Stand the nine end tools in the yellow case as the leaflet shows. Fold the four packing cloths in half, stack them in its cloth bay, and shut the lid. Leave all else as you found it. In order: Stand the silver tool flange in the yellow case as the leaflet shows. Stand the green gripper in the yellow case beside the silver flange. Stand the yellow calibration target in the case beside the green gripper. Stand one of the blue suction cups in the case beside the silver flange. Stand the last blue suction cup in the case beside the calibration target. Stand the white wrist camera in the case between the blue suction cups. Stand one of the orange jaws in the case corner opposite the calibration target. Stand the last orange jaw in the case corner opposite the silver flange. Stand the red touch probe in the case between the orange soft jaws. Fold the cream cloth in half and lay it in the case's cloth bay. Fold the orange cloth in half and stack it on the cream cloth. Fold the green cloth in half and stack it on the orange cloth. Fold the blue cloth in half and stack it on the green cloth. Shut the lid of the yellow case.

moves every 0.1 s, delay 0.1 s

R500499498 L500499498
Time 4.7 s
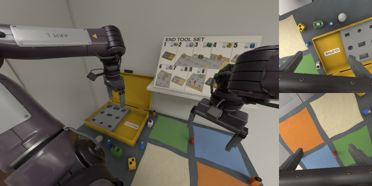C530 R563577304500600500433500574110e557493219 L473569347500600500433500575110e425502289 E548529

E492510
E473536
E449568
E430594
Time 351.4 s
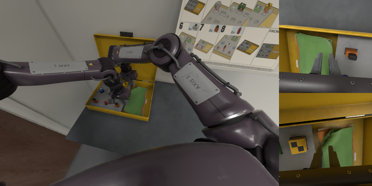C552 R490632370520598503595481477014e526538316 L480632328519598496404520522014e415534284 E485552

R502491497 L500491498
R502494498 L501494498500500501500
R500497497
hold
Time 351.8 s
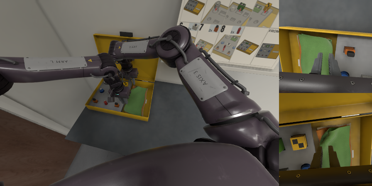C552 R490627370517598503596484476014e530535317 L480627328516599496404516523014e416532284 E485552

R501499498500500501500
R501499499
hold
R501500498500501500520 L500499499500501500520
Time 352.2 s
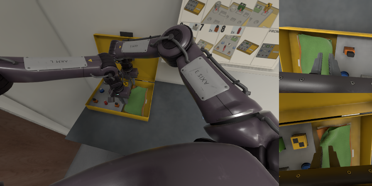C552 R490627369516599503596485476014e531534317 L480627327516599496404516523014e416531284 E485552

R503499494500502500500 L499498495500503501500
R506497489500504500500 L498497491501504502500
R508495482500507501500 L498495486501507502500e500491497
R510494476500509503500 L497493481501509503500
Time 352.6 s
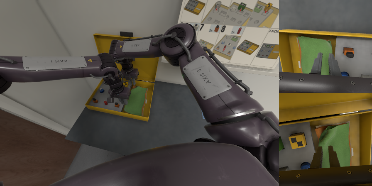C552 R491627368516599502595485474014e533533317 L480627326515599496405515526015e416531283 E485552

R512493472500510504500 L497493478501511503500
R513493469500511504500 L497494476501512503500
R513495467500512504500e534492501 L496495475501512503500
R513495466500513504500e530489498 L496496475501513503500
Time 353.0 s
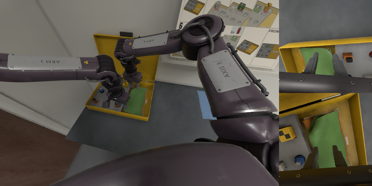C552 R496624356511599501590490458034e548529320 L478624317509599496410510542034e414526281 E485552

R513497466500513503500e528494498 L497497476502513503500
R513498465500513503500e528499498 L497498477502513503500
R513499465500513503500e527501498 L497498477501513502500
R513499465500513503500 L497498478501513502500
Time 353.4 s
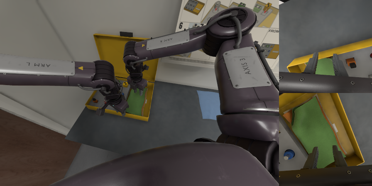C552 R502623341506600500581495441034e563526319 L476623307504600497419505559034e413522279 E485552

R512499465500513502500 L498499478502513502500
R512499466500512502500 L498500479502512502500
R510499470500511502500 L498499482501511501500
R508500475500509501500 L499499485500509501500
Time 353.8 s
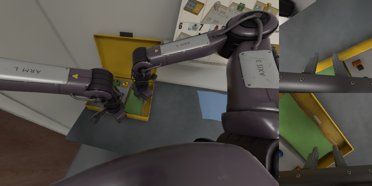C552 R507623327502600500568499427034e574527318 L475623298501600500432501573034e412520277 E485552

R505499482500506501500 L500500489500506501500
R503499488500504500500 L500500493501504500500
R501500494500502500500
hold
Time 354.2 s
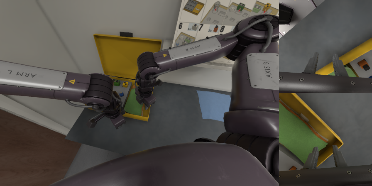C552 R510623319500600500560500420034e579528317 L475623293500600500440500580034e411519277 E485552

R500499499
hold
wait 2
R499499499
R498499500
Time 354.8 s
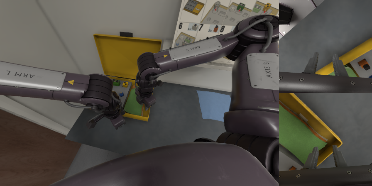C552 R510623318500600500560500420034e579529317 L475623293500600500440500580034e411519277 E485552

hold
R499500499
hold
hold
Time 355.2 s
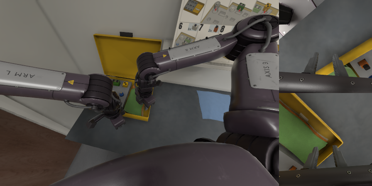C552 R509623318500600500560500420034e578529317 L475623293500600500440500580034e411519277 E485552

B500499498
B499497491
B499493482
B498488471
L502499499 B497484461
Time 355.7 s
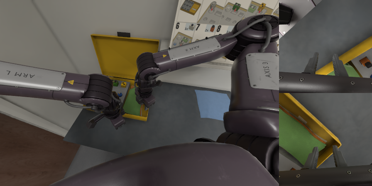C552 R510623318500600500560500420034e580529316 L475623293500600500440500580034e413519278 E485552

B496481452
B496478445
B495475438
B494473432
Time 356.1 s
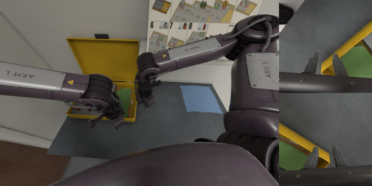C552 R509623318500600500560500420034e579529317 L475623293500600500440500580034e411519276 E485552

B493471428
B493470424
B493469422
B493469421
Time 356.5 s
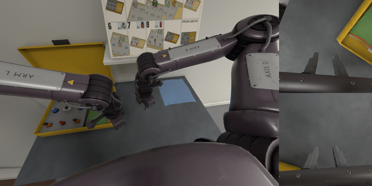C552 R509623318500600500560500420034e579529317 L475623293500600500440500580034e411519276 E485552

B493469422
B493470424
B493471428
B494473432
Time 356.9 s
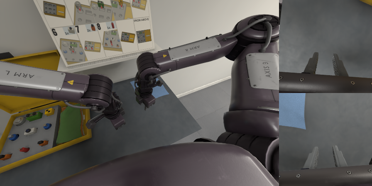C552 R509623318500600500560500420034e578529316 L475623293500600500440500580034e411519276 E485552

L499500498500500500500 B495476438
Le503498500 B496479445
L498500499 B496482453
B497485462
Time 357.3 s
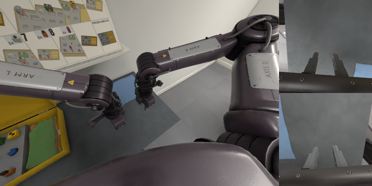C552 R509623318500600500560500420034e581529315 L475623292500600500440500580034e413519278 E485552

B498488472
B499492482
B500497492
hold
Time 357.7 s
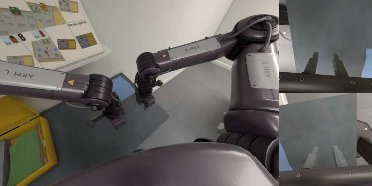C552 R509623318500600500560500420034e577529317 L475623293500600500440500580034e411518276 E485552

hold
hold
hold
hold
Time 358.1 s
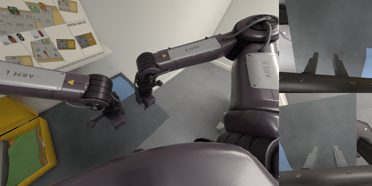C552 R509623318500600500560500420034e579529317 L475623293500600500440500580034e412518276 E485552

hold
hold
hold
R498500503 L498501503
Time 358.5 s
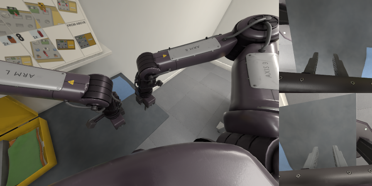C552 R509623318500600500560500420034e578529317 L475623293500600500440500580034e412518276 E485552

R496502509500499500500 L497502507500499500500
R494504515500498500500 L495503513500498500500
R492505519 L493505518500498500500
R490506523500498500500 L491507521500498500500
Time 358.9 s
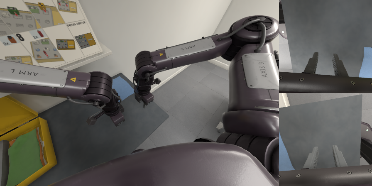C552 R507624324500600500561500421034e576529318 L473624298500600500439500579034e411519277 E485552

R488508526 L490508523500498500500
R487509527501498500500 L489508524501498500500
R488510526501498500500 L489509524501498500500e502505504
R488510526501498500500 L489510524500498500500e504505505
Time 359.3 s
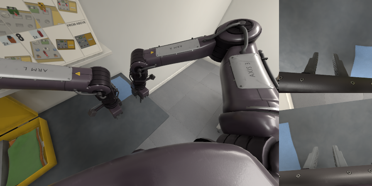C552 R502628335500600500563500423034e570531320 L469628308500600500437500577034e411522278 E485552

R487511525 L489511524
R487511525500499501500 L488512524501499500500
R487511525500498501500e476507503 L488512524501498500500
R487512525 L487512523
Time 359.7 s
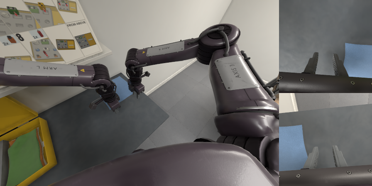C552 R496633347500600499565500424034e561535322 L464633319500600500435500576034e412525280 E485552

R486512524501499500500 L487512523
R486513524 L487513523500499500500
R486512524 L487513523e508510508
R487514522 L487514522e507514508
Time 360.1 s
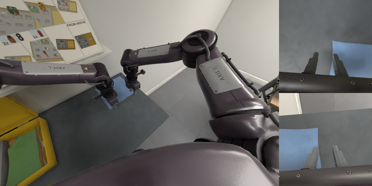C552 R490639358500600500566500425034e550539322 L458639330500600500434500575034e414530282 E485552

R487515520 L488514520e503520507
R489515516501499500500 L489515515
R492514511 L492514511
R496511505 L496512505
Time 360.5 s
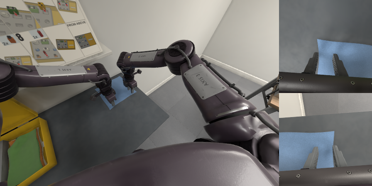C552 R485646367500600500567500426034e538546321 L453646338500600499434501575034e416537285 E485552

R499507501 L498508502e500512502
R500503500
hold
hold
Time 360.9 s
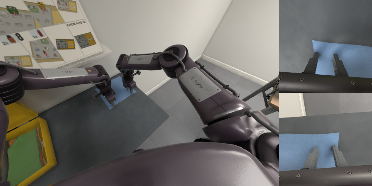C552 R484649368500600500567500426034e535549320 L452649339500600500434500575034e416540286 E485552

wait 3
R502500498
hold
R502499498
hold
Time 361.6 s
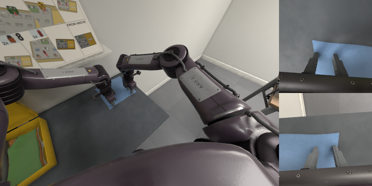C552 R484649368500600500567500426034e535549320 L452649339500600500434500575034e416540286 E485552

hold
R501500499 L501501499
R501501499 L501502499
R501502498 L500502499
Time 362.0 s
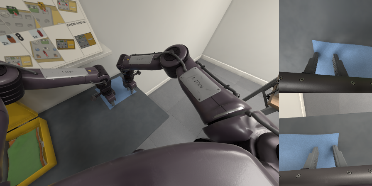C552 R484649368500600500567500426034e535549321 L452649339500600500434500575034e416540286 E485552

L500501499
R502500497 L501501498
R503501496 L502501496
R505501494 L504501494
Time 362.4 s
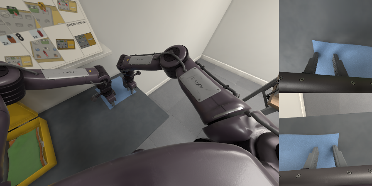C552 R484650368500600500567500426034e535549321 L452650339500600500434500575034e416541286 E485552

R507500491 L506501491
R509500489 L509501489500500500500
R510500488 L510501487
R510500488 L510501487
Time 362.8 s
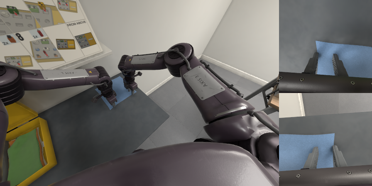C552 R486650366500600501567500426034e540548322 L454650337500600500433500575034e416540286 E485552

R510500488 L510501487
R510500488 L510501487
R510500488 L510501487
R510500489 L510501486
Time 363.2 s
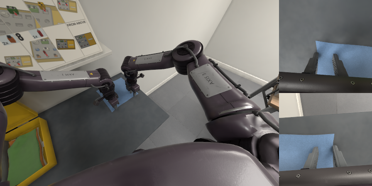C552 R490650361500600501567500426034e546546323 L458650332500600501433500575034e415540285 E485552

R510500488 L510501486
R510500488 L510501487
R510500488e507496500 L511501487
R510500488e507497500 L511501487
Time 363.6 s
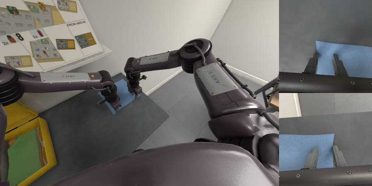C552 R494650356500600501567500426034e552545323 L462650328500600501433500574034e414541285 E485552

R509500488 L510501487
R509500489 L510501487
R509500489 L510501487
R510500489 L510501487e504500502
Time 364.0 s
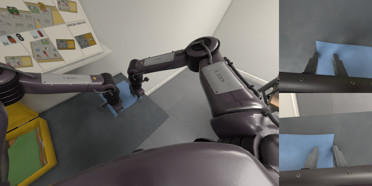C552 R498650351500600500567500426034e557544323 L466650323500600501433500574034e415541286 E485552

R510500488 L510501486e504500502
R510500489 L510501486e504501502
R509500489 L510501487
R509500488 L510501487
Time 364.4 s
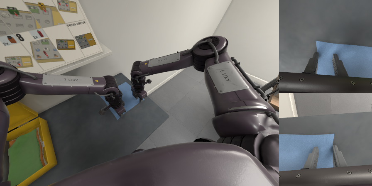C552 R502650347500600501567500426034e562543323 L469650319500600501433500574034e416541286 E485552

R509500488 L510501487
R509500488 L510501487
R509500489 L510501487
R508500491 L508501488
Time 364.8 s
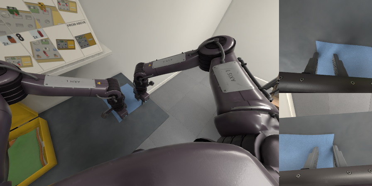C552 R505650343500600500567500426034e567543322 L473650315500600501433500574034e417541287 E485552

R506500492 L507501490
R505500494 L505501492
R503500496 L504501494
hold
